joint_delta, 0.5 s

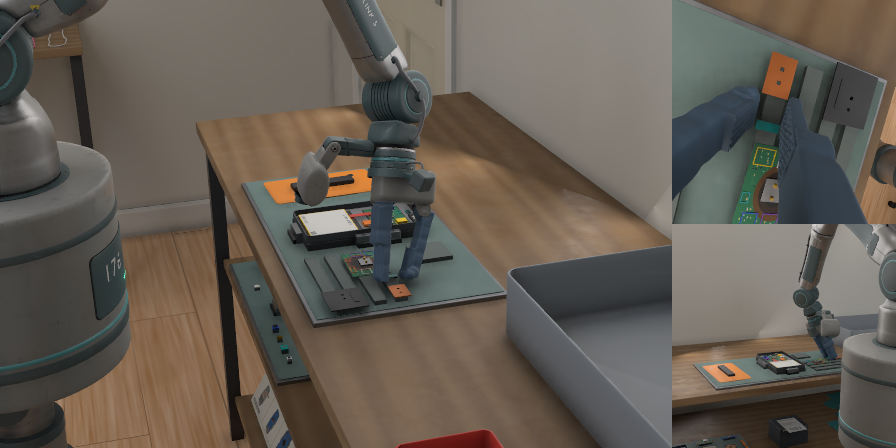R joints -18 55 101 -34 42 -63, 534 67 30, -7 -42 -91, -93 -29 21, 23. Torso joints 232. Base. Camera 574 -1356 706, -7 92 -39, 100 6 -4

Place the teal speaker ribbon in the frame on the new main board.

R500503497502501503496 B500500500
